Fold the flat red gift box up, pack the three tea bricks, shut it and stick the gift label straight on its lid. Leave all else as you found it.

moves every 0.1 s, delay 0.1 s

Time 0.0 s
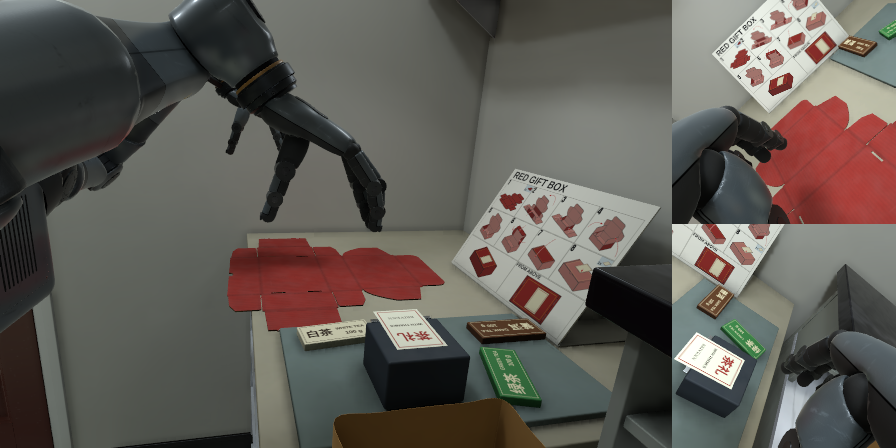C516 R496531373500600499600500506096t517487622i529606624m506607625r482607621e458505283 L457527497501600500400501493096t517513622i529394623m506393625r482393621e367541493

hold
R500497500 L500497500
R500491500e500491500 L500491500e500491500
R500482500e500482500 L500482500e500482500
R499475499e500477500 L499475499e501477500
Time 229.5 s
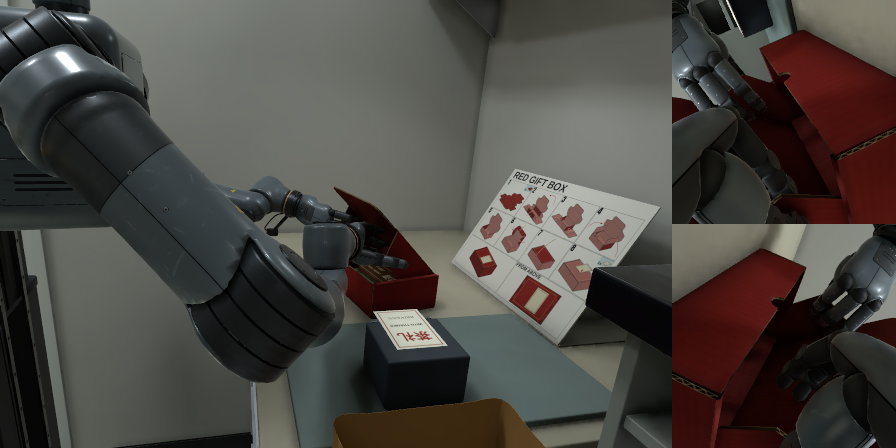C516 R529573455588530536462500592072t517500624i527588625m506588625r482606621e486540331 L513572498589529536462500593000t516477623i523463619m506461619r486440620e375544514

R479503485
R473505479r500498500
R474505478r500497501
R487504473r500497501e487497475
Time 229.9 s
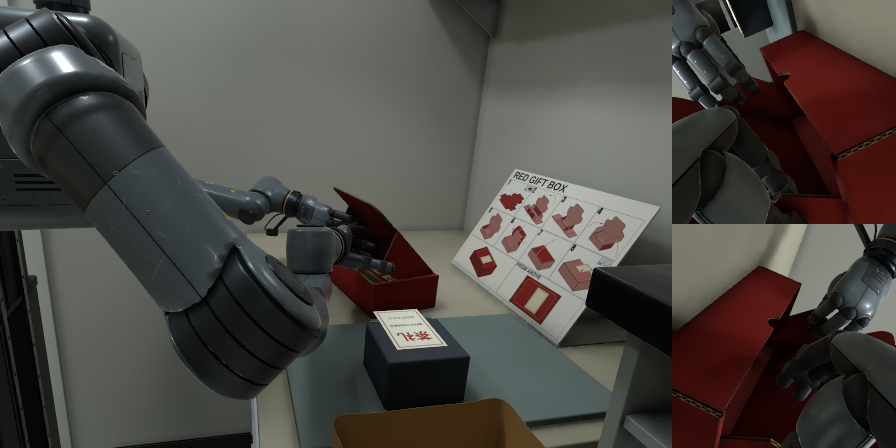C516 R522574450588530536462500592067t517505624i527588625m506588625r482610620e483541325 L513572498589529536462500593000t516477623i523463619m506461619r486441619e375544514

R502501467r500497500e488490471 L500501500
R517500461499503501500r500496500e488485469
R527499459498505504500r500496500e491481472
R535496468497506508500r500496500e504473482 Lm500502499
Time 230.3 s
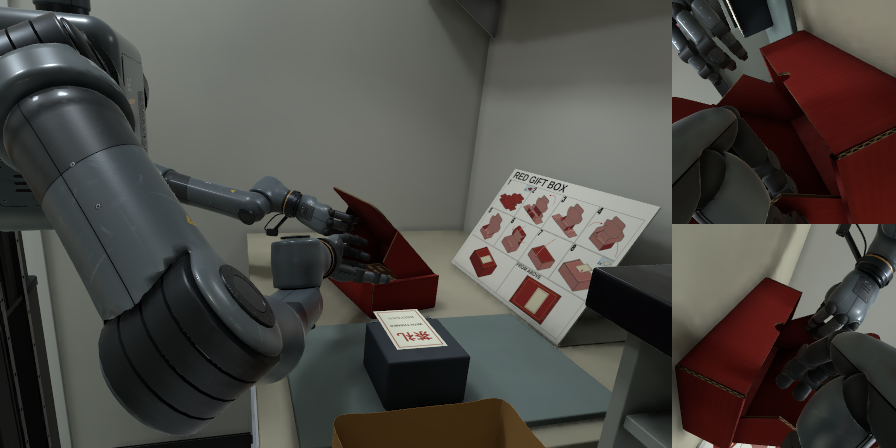C516 R522575434589532534464500593067t517505624i527588625m506588625r482605621e476535310 L513572498589529536462500593000t516477623i523463619m506461619r486441619e375544514

R541492479496507512500r500495500e519464494
R545487493495508516500r500495500e534452508
R547484504494508520500r500495500
R544479514494509521500r500496500
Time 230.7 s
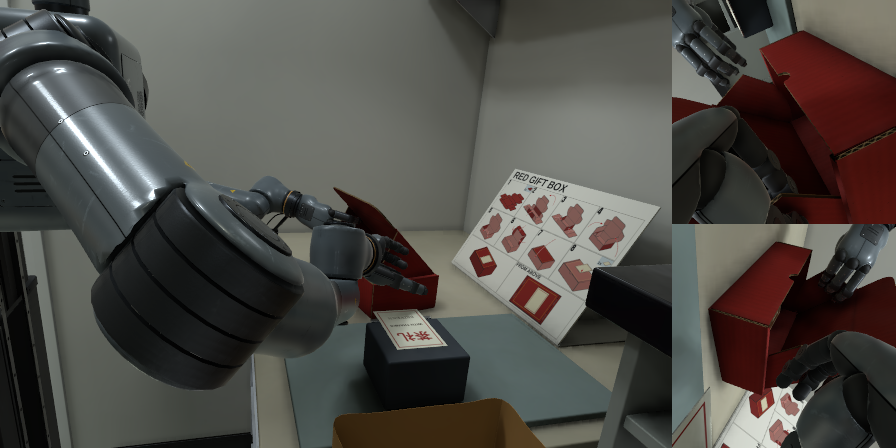C516 R537572426585547524473500596067t517505624i527588625m506588625r483600621e483523310 L513572498589529536462500593000t516477623i523463619m506461619r486441619e375544514

R538476520494510522500r500496500
R528474522497512522500r500496500
R520473520501515521500r500495500
R510475517505517520500r500495500
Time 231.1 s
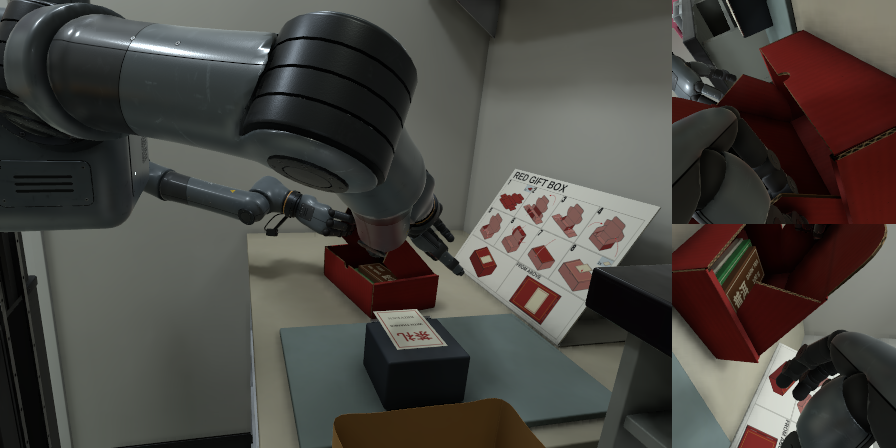C516 R553564432568572509488499599067t517505624i527588625m506588625r483595621e499498324 L513572498589529536462500592000t516477623i523463619m506461619r486441619e375545514

R501476513509519518500r500495500
R497477511510520517500r500497500
R496478511510520517500
R496478512510520516500
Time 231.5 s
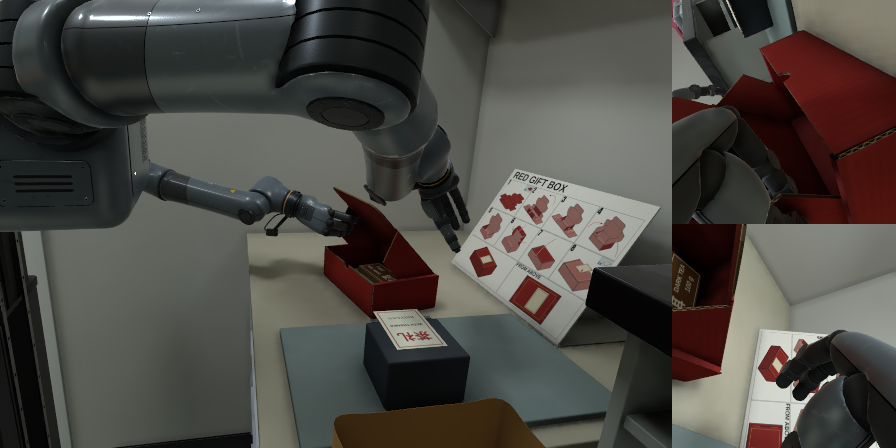C516 R555553438546589503521486597067t517505624i527588625m506588625r484589621e502490331 L513572498589529536462500593000t516477623i523463619m506461619r486441619e375545514

R495479511510521516500e502497507
R491480515510521514500e503500509
R484482524509521511500e506503518
R476486532507522508500e508506529 Le501499501
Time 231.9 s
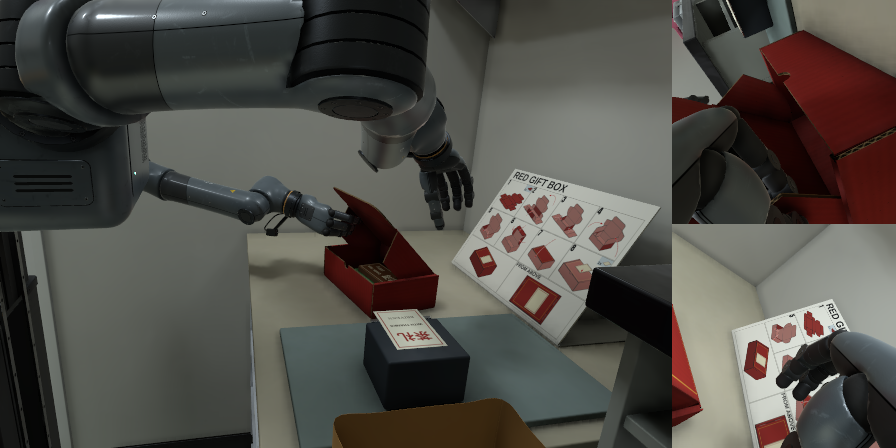C516 R552545443528596506550480584067t517505624i527588625m506588625r484589621e503490334 L513572498589529536462500593000t516477623i523463619m506461619r486441619e375544514

R471488538506523505500e508506540
R468491540505524505500e507507547
R468488541505524505500e503502555
R468493541504521504500e499502557
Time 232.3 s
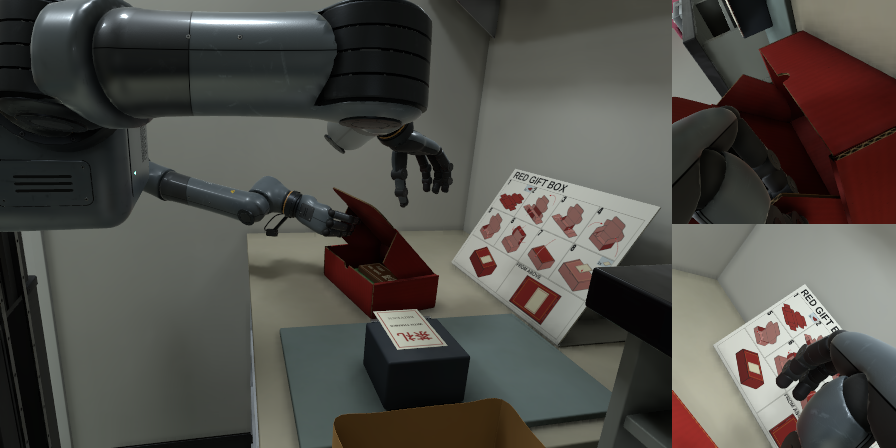C516 R541540459521597507577479560067t517505624i527588625m506588625r484589621e506492349 L513573498589529536462500593000t517477623i523463619m506461619r486441619e375544514

R469498541503517504500e495502555 Lm500503498
R471506542501511504500
R473514542499504503500
R480514531
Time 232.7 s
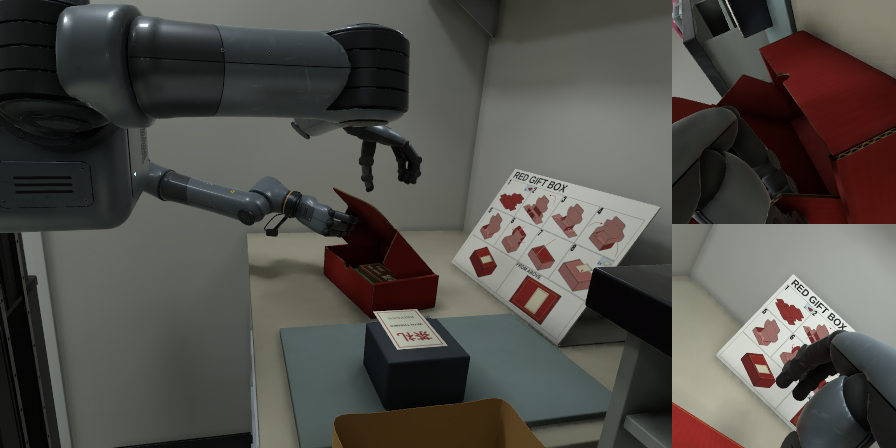C516 R527539479517598507591482537067t517505624i527588625m506588625r484589621e504495378 L513573498589529536462500593000t517477623i523463619m506462619r486441619e375545514

R491507513
hold
hold
R501500500
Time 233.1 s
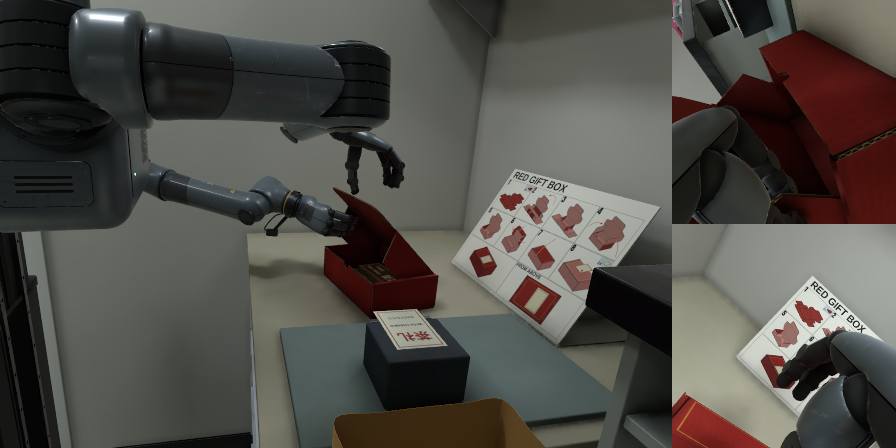C516 R523542485516599506591483537067t517505624i527588625m506588625r484589621e503496382 L513573498589529536462500593000t516477623i523463619m506462619r486441619e375545514

hold
R501501501500500501500 Lt503486498i499511493m500502499
R501503499500499501500 L501500500t501496500i500503498m500501500
R502505499500498502500 Lt500501500i500499500m500499500r500499500
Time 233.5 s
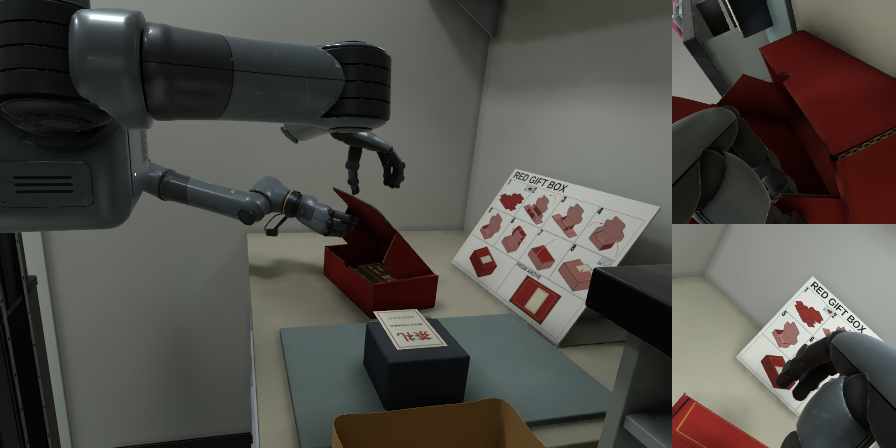C516 R523543485515599506591483538067t517505624i527588625m506588625r484589621e503496381 L513573498589529536462500593000t516477623i523463619m506462619r486441619e375545514

R502507499499498502500 Lt500501500i500499501m500498500r500498500
R502506500499498502500 L497500499t501502500i500498501m500497500r500497500
R501504500 L485501495t501502499i500498500m500497500r500497500
Rt500499499 L472503492t501504500i501490502m500490502r499493501
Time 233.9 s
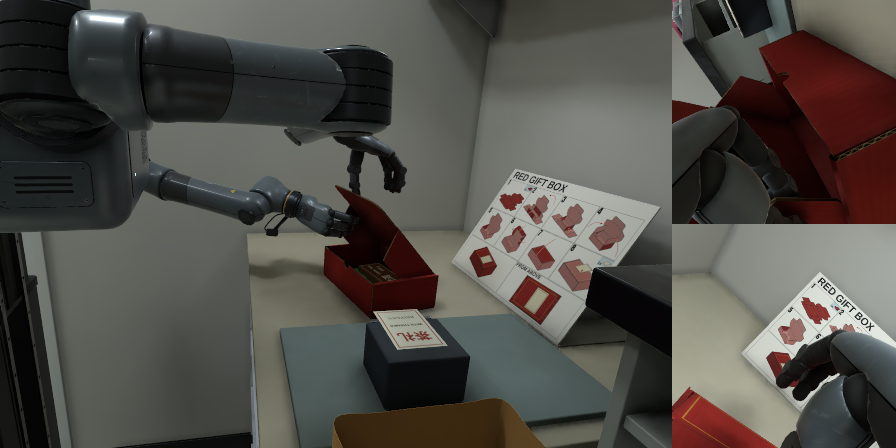C516 R524545485513599506590486540066t517506624i527588625m506588625r484589621e503497381 L512573498589529536462500593003t516480623i523461620m506460619r486439619e375544514

L466504491t500507500i502477503m500481503r499489501
L467503495t500511501i503463505m500470505r499485501
Rt500498500 L472502510t500514500i503469502m500470503r498482501
L476501526497500500500t500515500i502475501m500473502r499484501
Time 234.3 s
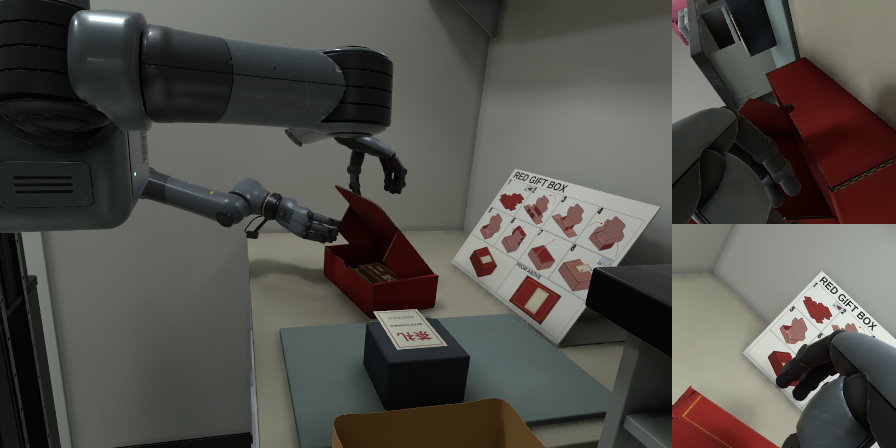C516 R524545485513599506590486540066t517506623i527588625m506588625r484589621e503497381 L498574496589529536462500593038t517488623i525432625m506435624r485425621e360539511

L477500538489498501500t500516500i502482500m500484501r499484500
L476498544481496502500t500514499i502483500m500482500r498483500e491453519
Rt500498500 L477497543476495502500t500510499i501488500m500487500r499488500e498452520
L482496538473495502500t500504500e503459517
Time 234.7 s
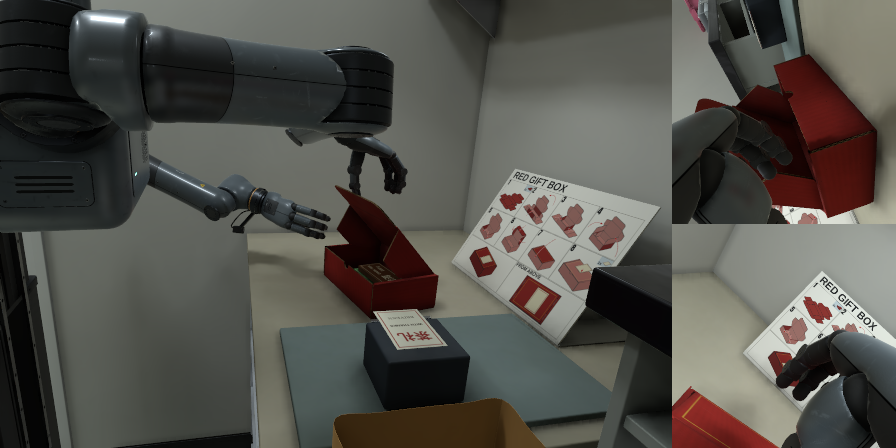C516 R524545485512599506590486541067t517505624i527588625m506588625r484589621e503497380 L489574510587536533460513591078t517506623i528410625m506413625r483406621e356525517

L493495526470494503500t500499501r500500499e508474513
L502495516468493503500t500496501r500502500e511484511
L506495511467493503500t500495501r500503500e512492509
L506495510466493503500t500496500e512494508
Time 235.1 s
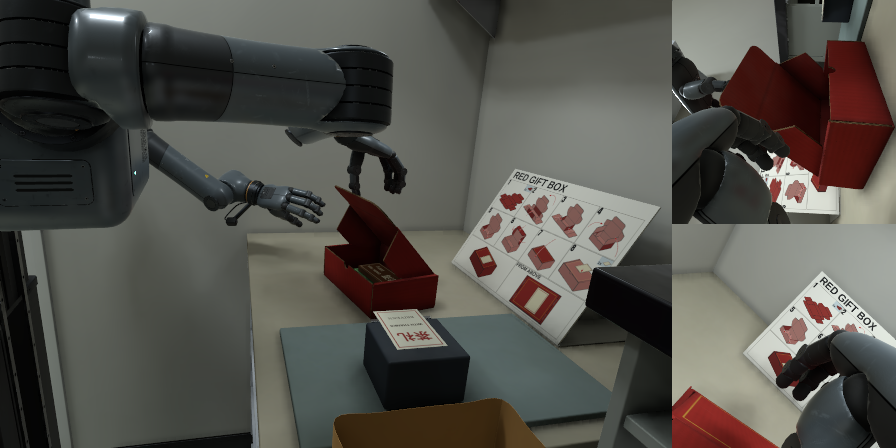C516 R524545485512599506590486541067t517505624i527588625m506588625r484589621e503497381 L486573521583553520452548573088t517508623i528403625m506404625r483401621e360511523

L505496510466493503500t500497500
L505497509466494503500
Rt499499500 L507499506466494503500
L511500502466493503500
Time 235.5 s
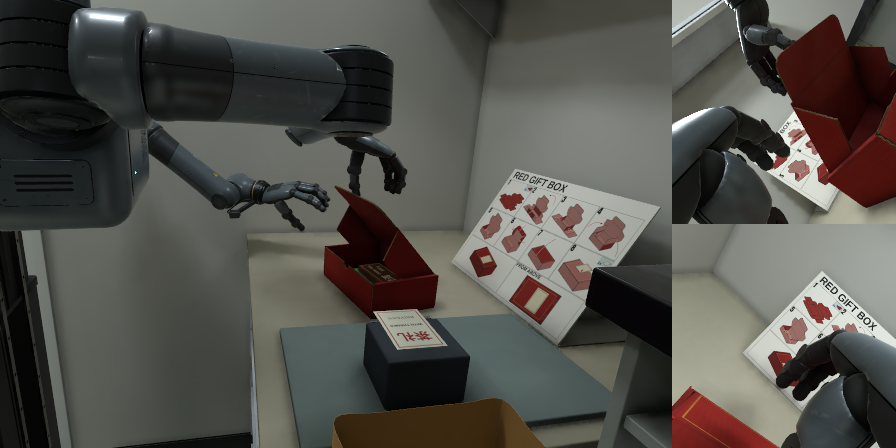C516 R524545485512599506590486540067t517505624i527588625m506588625r484589621e503497381 L488571525578562497443573537083t517503624i528403625m506404625r483403621e365509526

L513501498466493503500
L513502496466494503500
L513503496466494504500
L513504496466494504500
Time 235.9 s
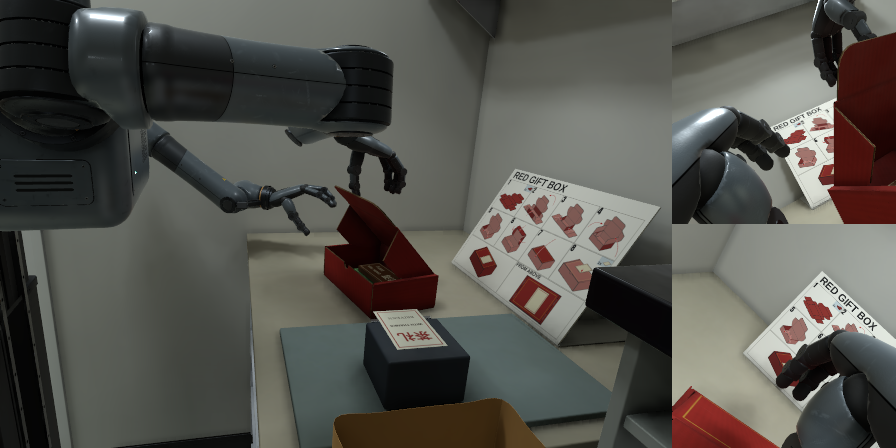C516 R524545485512599506590486540067t517505624i527588625m506588625r484589621e503497381 L494572523575558469436575486083t517503624i528403625m506404625r483403621e370516527

L513504495466493503500
L514504494467493503500e506517497
L515505491467494503500
L516507488466494503500
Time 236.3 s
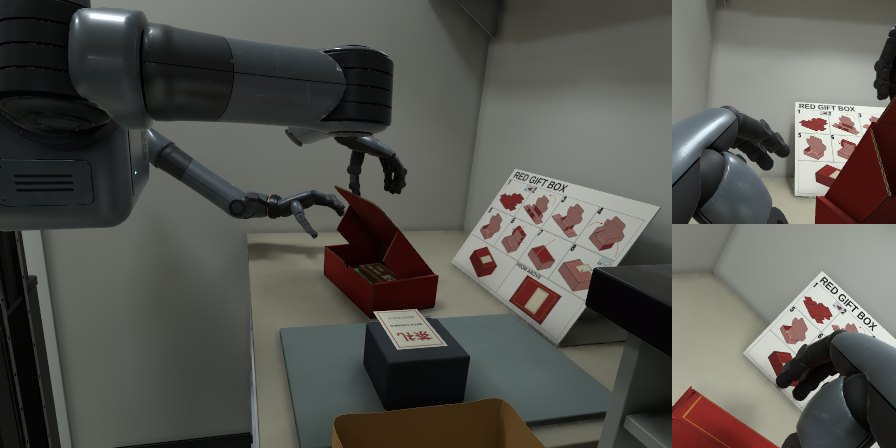C516 R524545485512599506590486540067t517505624i527588625m506588625r484589621e503497381 L499573521575545452435557450083t517503624i528403625m506404625r483403621e372522526

L516508486466493503500
L515506486470494503500
L509504491482497502500
L503501497494499501500
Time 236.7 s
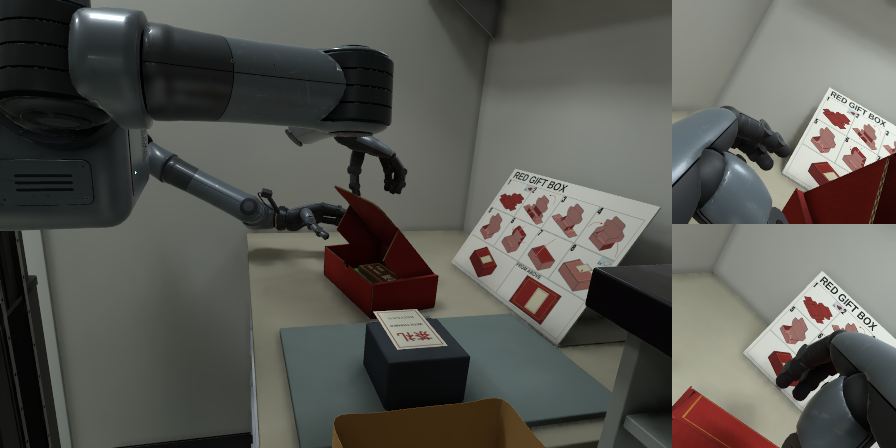C516 R524545485512599506590486540067t517505624i527588625m506588625r484589621e503497381 L506575515578522442438522425083t517503624i528403625m506404625r483403621e373533522

Rt500499499
hold
hold
hold
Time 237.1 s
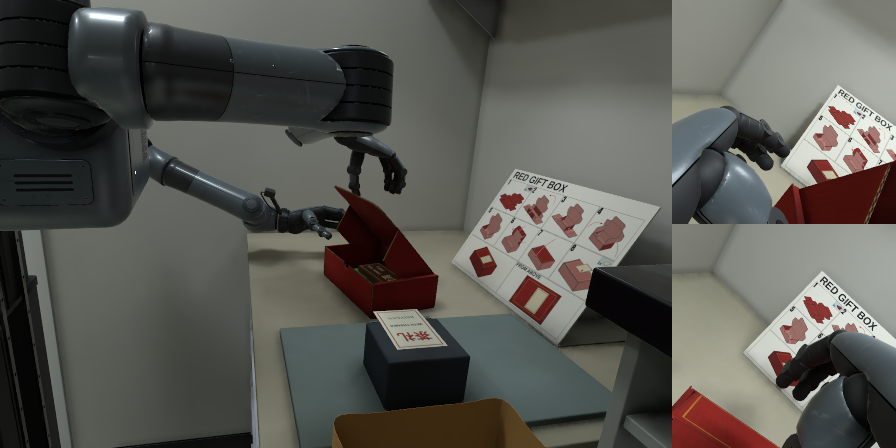C516 R524545485512599506590486540068t516505623i527588625m506588625r484589621e503497381 L506575514578520441438517423083t517503624i528403625m506404625r483403621e374534521

R499499500t501500501 L499499500
R498499499 L498499500
hold
hold
Rt500498500
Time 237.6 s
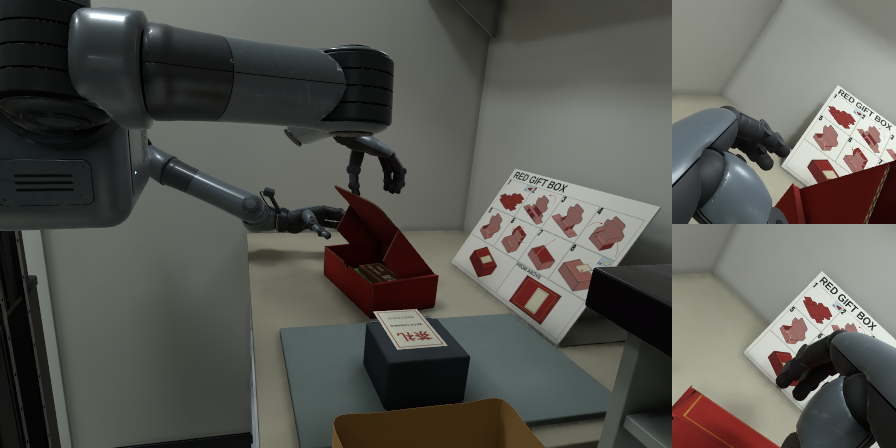C516 R524545485513599506590486540066t517506624i527588625m506588625r484589621e503497380 L506575514578520441438517423083t517503624i528403625m506404625r483403621e373534521

hold
R499499503 L504501495
R497499509t500497500 L511503487e507511497
R495498513 L516504482e511514496
R495498514t500499500 L516504484501500500500
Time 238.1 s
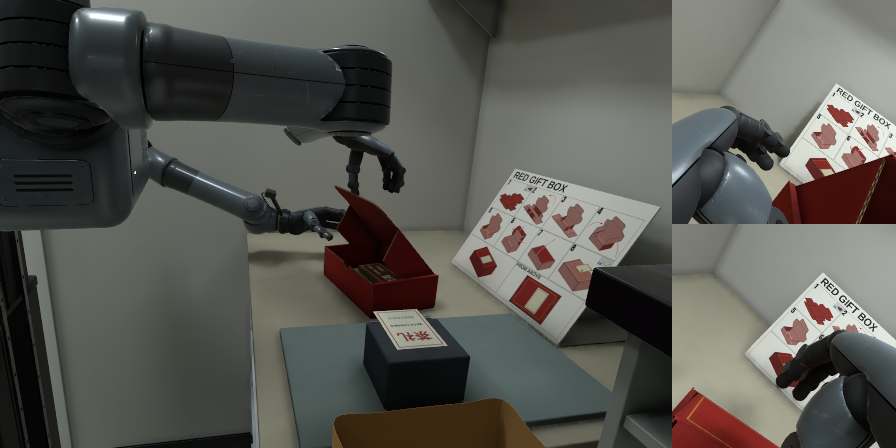C516 R523545486512599506590486541067t517505624i527588625m506588625r484589621e503497382 L508576511578520441438517423083t517503624i528403625m506404625r483403621e374536520

R496498513 L514505490
R495499511t500501500 L514504497
R494499510 L512507501
R494500510 L508512503
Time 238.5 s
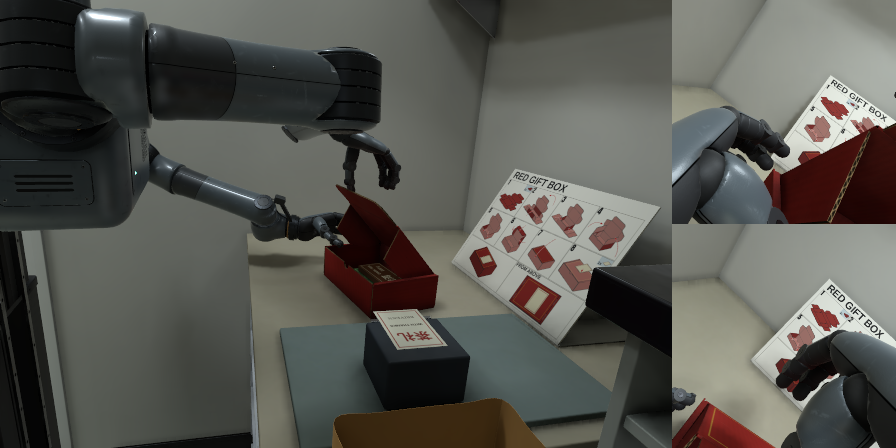C516 R521544492512599506590486541068t517504624i527588625m506588625r484589621e500497388 L514578507579520442438518423083t517503624i528403625m506404625r483403621e380541519

R496500508 L504512501
hold
Lt495499500
hold
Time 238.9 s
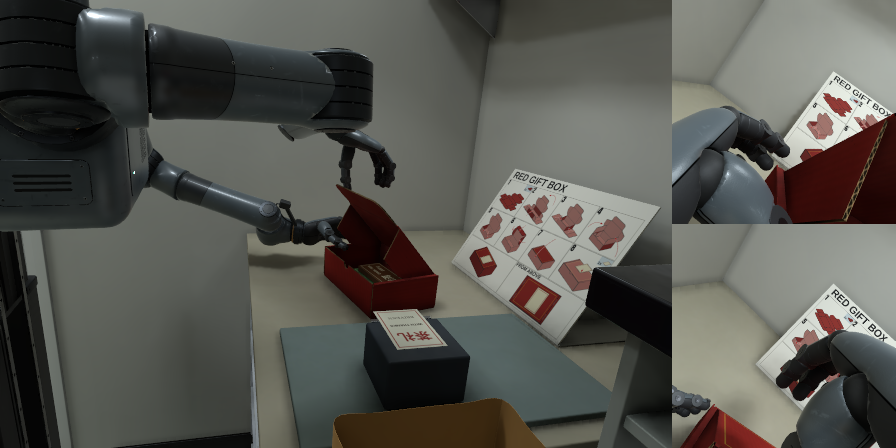C516 R519544495513599506590486541067t517506624i527588625m506588625r484589621e499497391 L516581507578520441438517423084t522504624i528403625m506404625r483403621e382543517

Rt500499499 Lt493500500
Lt492499499
R501501501 Lt491499499
R502501502 Lt490499499
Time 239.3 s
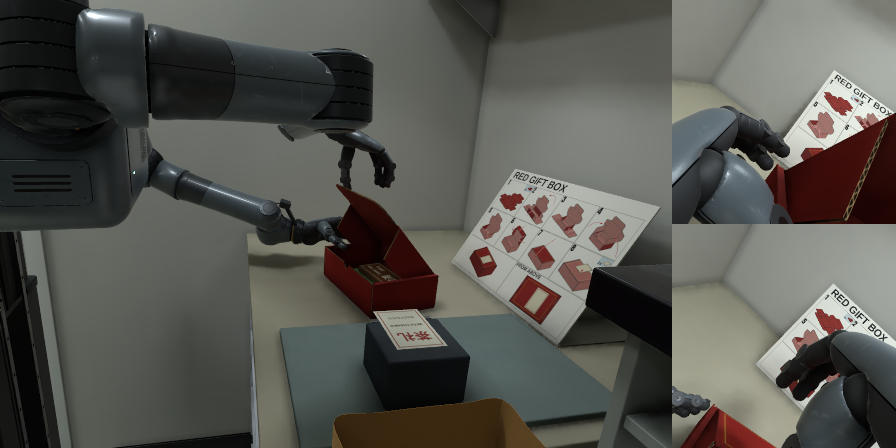C516 R519544495513599506590486540067t517506623i527588625m506588625r484589621e499497391 L516581507578521441438517423083t521503624i528403625m506404625r483403621e382543517

Rt500499500 L500504500t489500499
R502501501t500499500 Lt489500499
Lt489500499
Lt489500499
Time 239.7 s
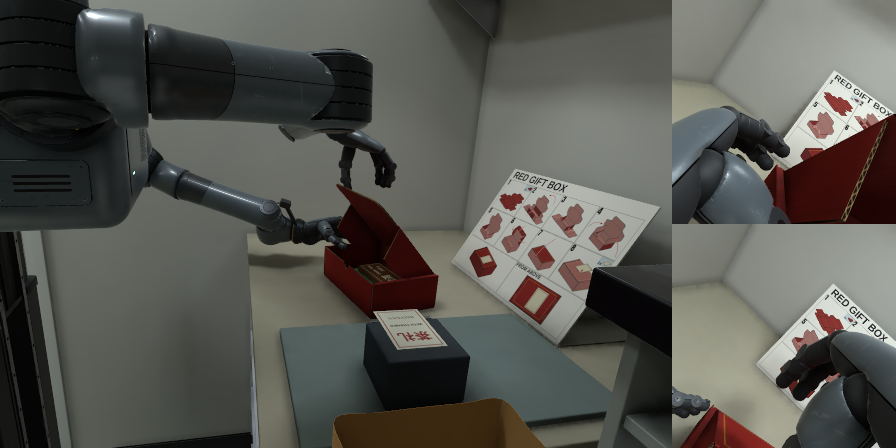C516 R520544495513599506590486540067t517505623i527588625m506588625r484589621e499497391 L517581507578520441438517423083t519503624i528403625m506404625r483403621e382543517

R500502500t500504501i500498500m500497500r500497500 Lt488500499
R496505497t500507501i500495500m500495500r500495500e502497497
R491509493 Lt488500499
R487513492500500501500t499504500i500495500m500495500r500495500
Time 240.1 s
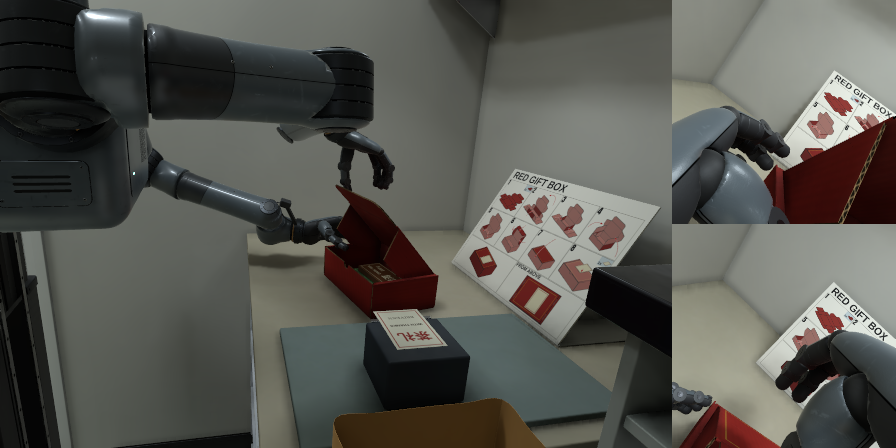C516 R518546494513599506590486540056t518512624i527584625m506584625r484585621e500497390 L517580507578520441438516423084t518503624i528403625m506404625r483403621e382543518

R486516493499500502500t499500500i500499500m500499500r500496500
R487519494498500504500t500509499i499493500m500496499 Lt488499498
R488521495498499504500t501518497i499488499m500493499
R492523497498499503500t499496500i500499500m500499500
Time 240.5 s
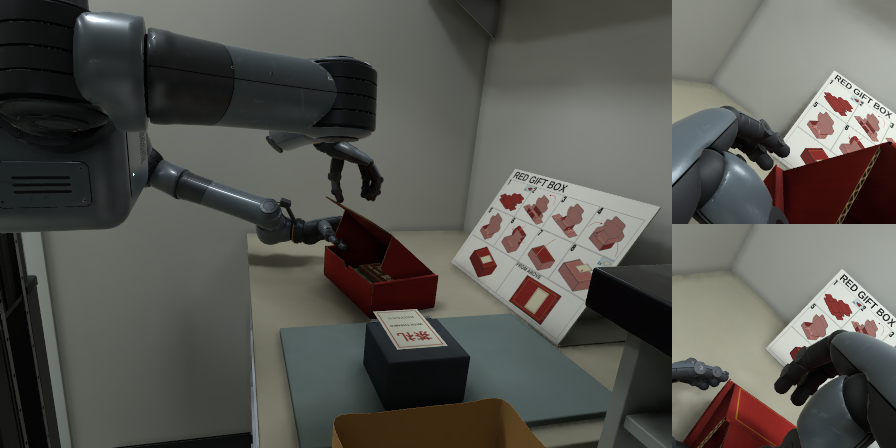C516 R512551491509599505591490541044t518520623i527580625m506581624r484581621e500499388 L517580507578521441438516423083t517503624i528403625m506404625r483403621e382543518

R497524499499500501500t499487501
R501524501501500497500t498477502
R503526501502500494500t498477502m500501500
R506524503502500494500t497476502 Lt491500499
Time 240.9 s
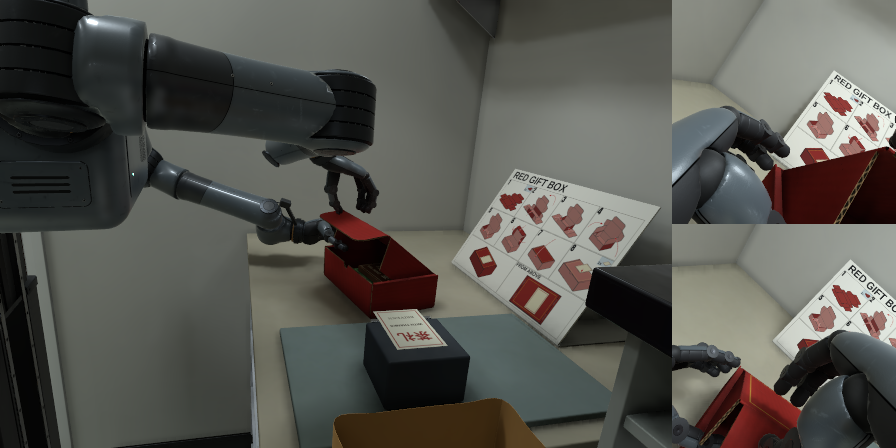C516 R511560490512599506590487541049t518515623i527580625m506581625r484581621e500504388 L517580507578520441438517423083t516503623i528403625m506404625r483403621e382543518

R511520505t498485500e497506504
R514516507499500502500t499494500e497503505
R514514507497500505500t499500500e497501504
R510510505498500504500t500505501e498502503 Lt492501499
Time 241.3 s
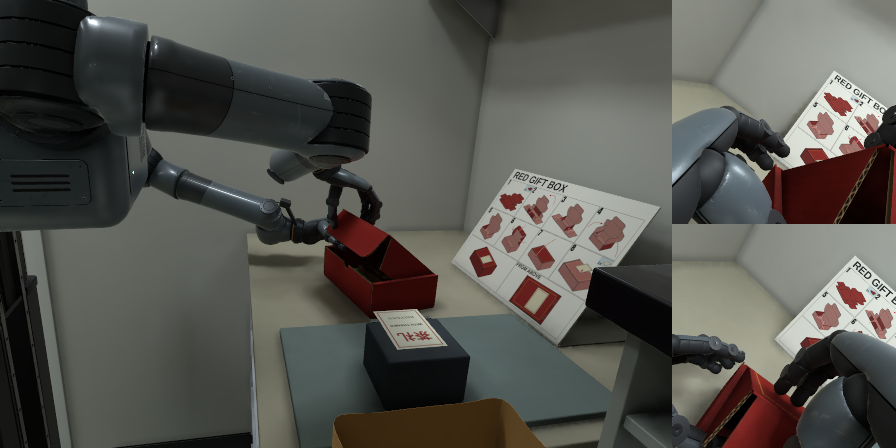C516 R514566491511599506590487541065t516499623i527580625m506581625r484581621e499506389 L517580507578520441438517423083t516503623i528403625m506404625r483403621e382543517

Rt500508501
Rt501508501i500496500m500498500r500495500
Rt502508501r501494500
Rt502508501m500497500 Lt492501499
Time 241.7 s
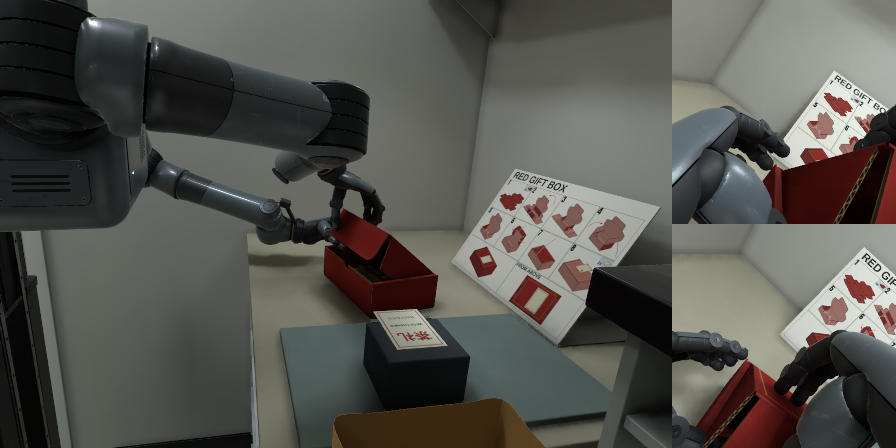C516 R515567492509599505591490541063t516501623i527579625m506581625r485577621e498506390 L516580507578520441438517423083t516503624i528403625m506404625r483403621e382543517

hold
hold
Lt493500499
R505501503499501502500
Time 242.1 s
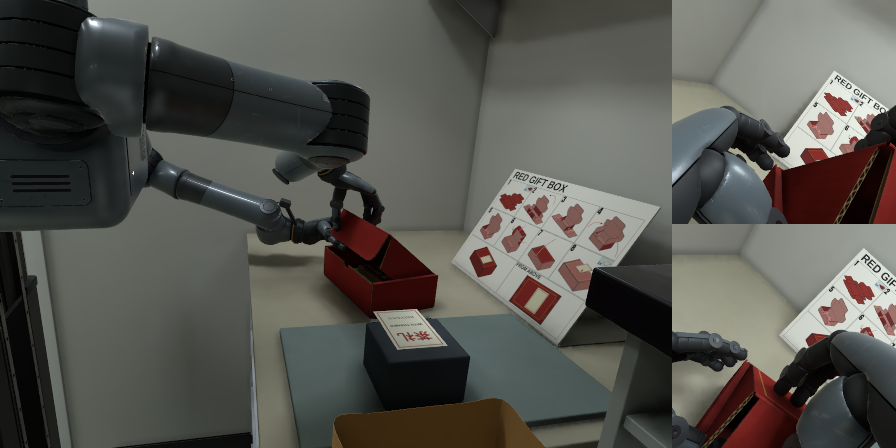C516 R515567492509599505590490541062t516501624i526579625m506580625r485576621e498506390 L516580507578520441438517423084t516504624i528403625m506404625r483403621e382543517

R509498505496501507500
R510496506495501508500 L498502501
R508498505497501505500 L494495501
L488491501t493502499
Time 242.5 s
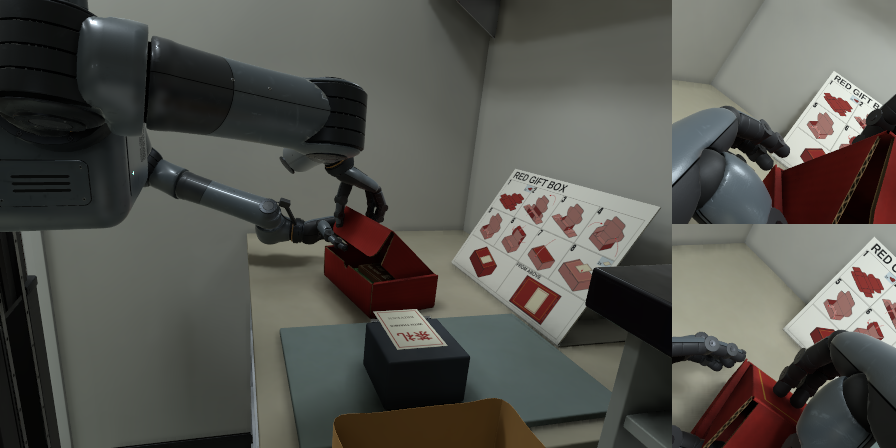C516 R517565493501600501591499541061t516501624i526577625m506579625r485575621e498505392 L516580507578521441438517423082t515502624i528403625m506404625r483403621e382543517

Rt500508501r500499500 L478493502
R501501500t500509500 L478500503t499502500
L488510501t504501500
R501503500501500499500 L497513500t504501500
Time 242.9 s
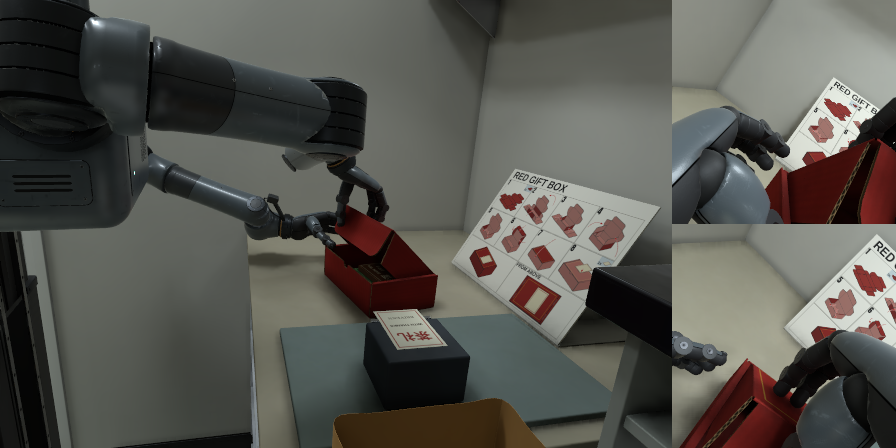C516 R517565493501600500591499540060t516503624i526578625m506580625r485575621e497505392 L508578508579521442438518423083t513503624i528403625m506404625r483403621e375539518

R500507500502500497500t500506500i500497499m500497499r500498500 L499510500500501500500
R498511499503500494500 Lt497504499
R496515498505500491500 Lt495505499
R495517497506501489500 Lt493505499
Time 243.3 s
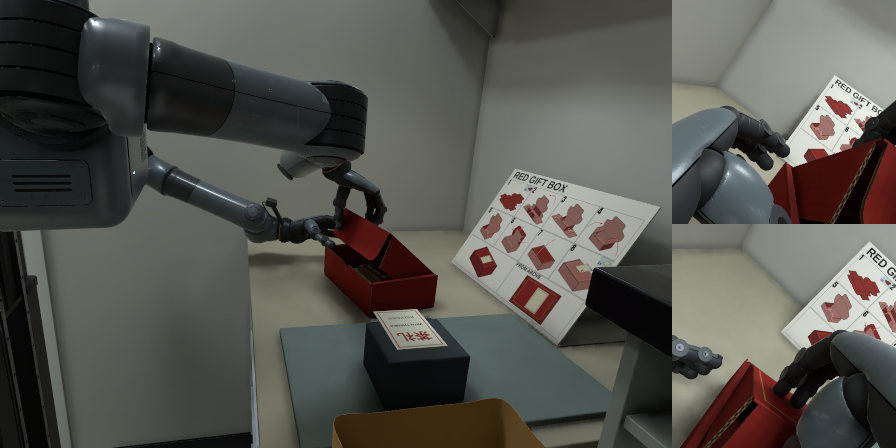C516 R517567493508600504591491540059t516502623i526577624m506578624r485574621e498506391 L508580508578520441438517424081t521501624i528403625m506404625r483403621e375540518

R495517497506501488500 Lt492506498
R494518497506500488500t500508501i500500501m500500501
R494518496505500489500e498509499 Lt491506498
R493517496504500492500e498506500 L500505500t491506498
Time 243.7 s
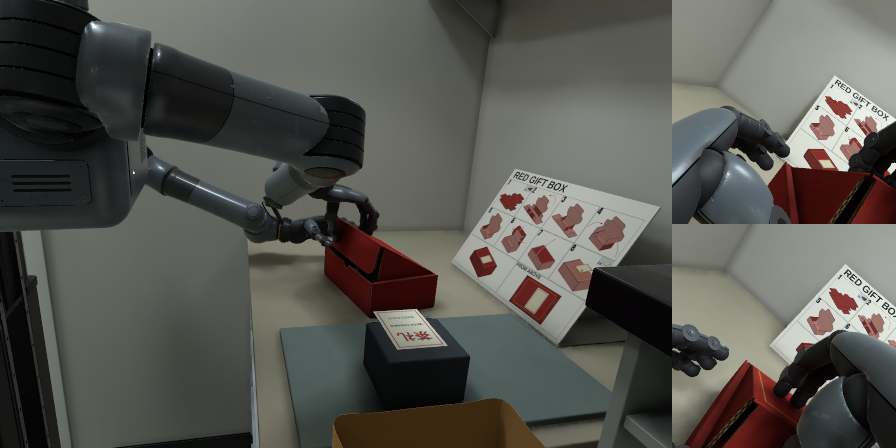C516 R514573492526596512588471539058t516503624i526577624m506578624r485575621e497511390 L508580508578520441438517424082t520502624i528403625m506404625r483403621e375540518

R494515496 Lt490506498
R494516497t501505500i500496499m500496499r500497499
Rt501505500i500495499m500496499r500498499
Rr500498499 Lt491505498
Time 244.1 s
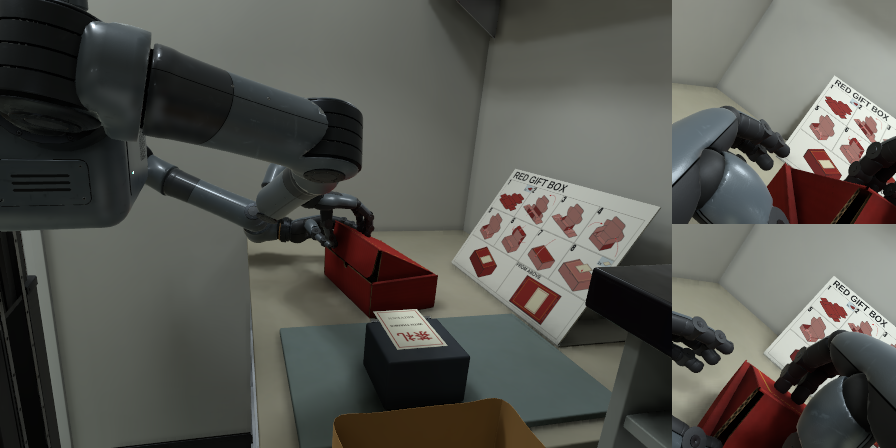C516 R512574491533593515585463538060t516507624i527582625m506584625r484580622e497512390 L508580508578520441438517424084t518504624i528403625m506404625r483403621e375540518

Rr500499499 Lt491504498
hold
R499509499499501502500
R500503500501501498500
R501499501502500496500 Lt491504498
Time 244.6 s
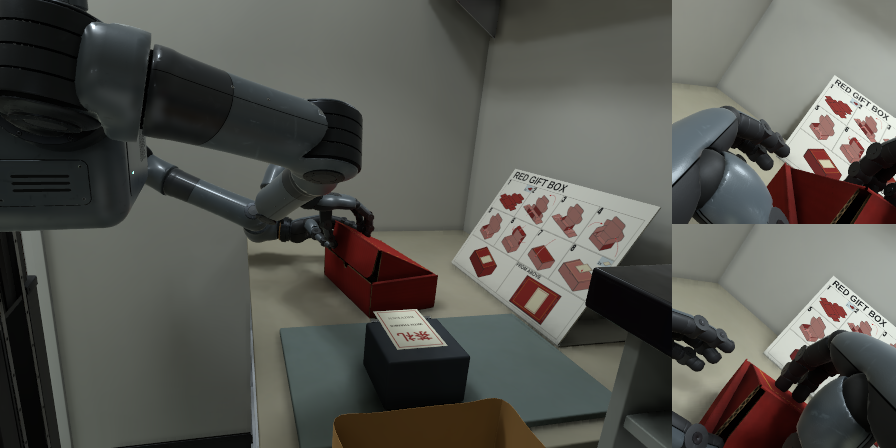C516 R512574491534593515585463538061t516507624i527583624m506585624r484581621e497512390 L508580508578520441438517424084t518504624i528403625m506404625r483403621e375540518

R502498501502500497500 Lt490503498
R504499502501500498500
R505500503501500498500t501506500m500497500
R504500503 Lt489504498
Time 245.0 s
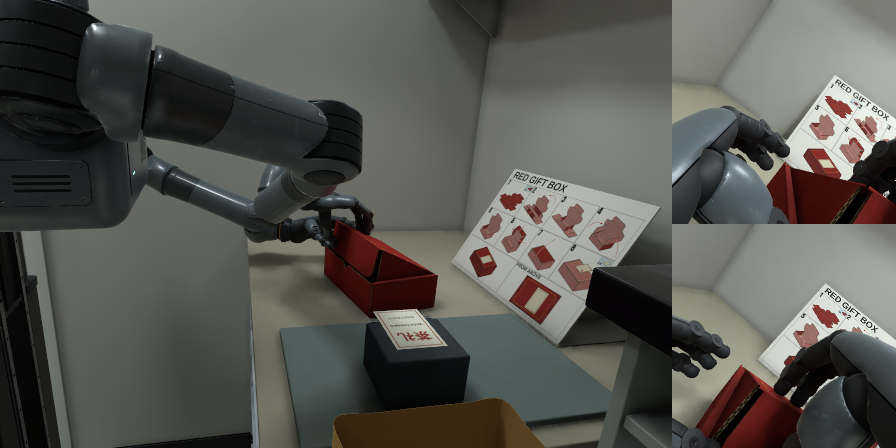C516 R512573491539591517583458537056t516506624i526578624m506579624r484580620e497513391 L508580508578520441438517423083t518503624i528403625m506404625r483403621e375540518

Rt501507500m500498500
Ri500499500
Lt488503498
hold
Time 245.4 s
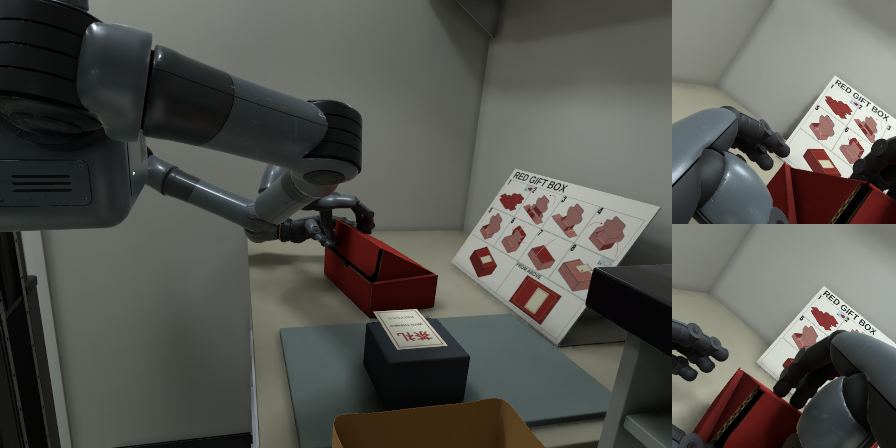C516 R513573491539590518583457536054t516507624i526577624m506578624r484580620e497513391 L508580508578520441438517423084t518504624i528403625m506404625r483403621e375540518

R503502501500500499500
R502505501501500498500
R502508501502501497500t500505500 Lt488503497
R502509501502501497500
R502508501501500497500
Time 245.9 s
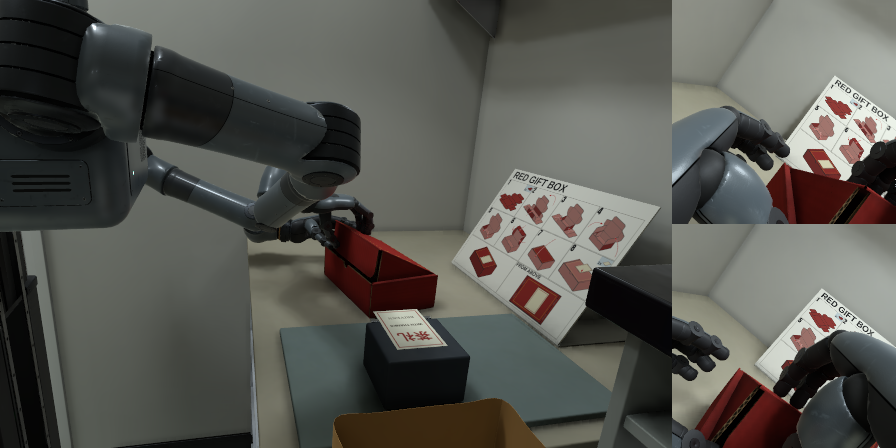C516 R512574491542589519581454536054t516508624i526577624m506578624r484580620e496514391 L508580508578520441438517423083t517503624i528403625m506404625r483403621e375540518

R502507502
hold
hold
Lt488505498
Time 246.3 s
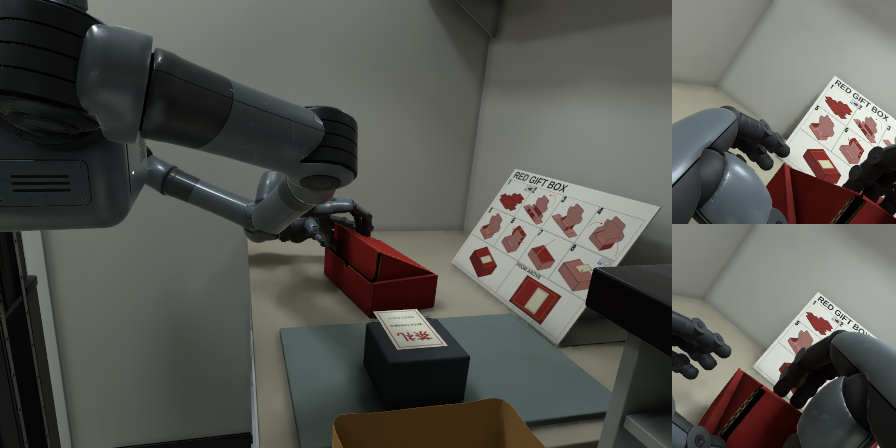C516 R512575491545587520580451535053t516508624i526577624m506578624r484580620e496515391 L508580508578520441438517423083t517502623i528403625m506404625r483403621e375540518

R501503501499500503500t500502500m500499500 L499505501
R498501499497500507500t500501500i500499500m500499500 L499501502
R496500498494500511500t500499500i500501500m500501500r500501500e504493497 L497498505
R496501498493500514500t500498500i500501500r500502500e504492497 L494496509t490503498
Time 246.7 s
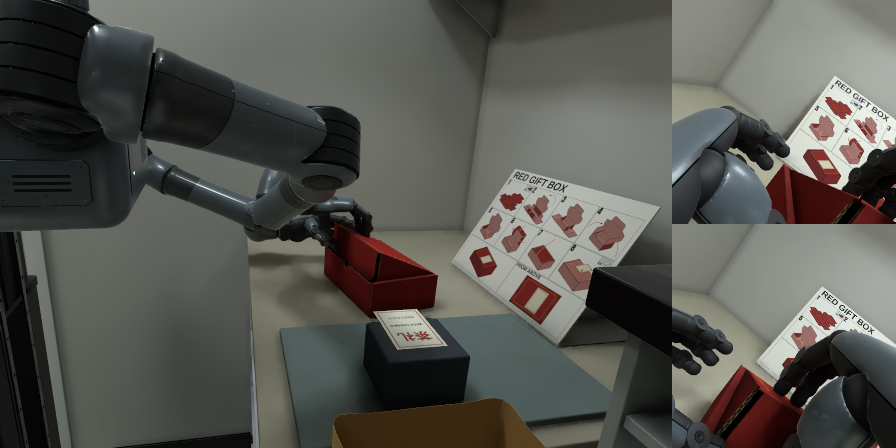C516 R512575491539590518583457536055t516509624i526579624m506580624r484580620e496514391 L508579509578520441438516423085t514505623i528403625m506404625r483403621e375539518

R496502499492500515500t500497500i500501500m500500499r500503500 L490493515t492502499
R497502499492500515500t500496500i500502500m500501500r500504500 L487490522t495501499
R498502500492500515500t500492500i501511500m500509500r499509500 L489487528t498499500
R498501499493500516500t501493500i501514500m500512500r499510500 L495481531t505497501
